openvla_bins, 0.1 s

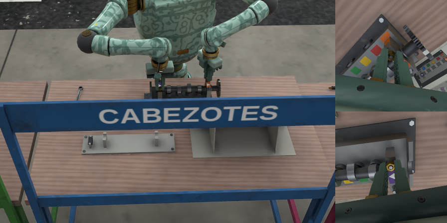R -33 -105 1832, -1 69 72, -99 10 -10, 12. L 176 -150 1877, -1 71 70, 57 58 -58, 12. Base. Camera 1359, 1 -71 -70

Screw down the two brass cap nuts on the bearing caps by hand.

128 128 128 128 159 160 21 128 128 128 127 160 160 21 128 128 128
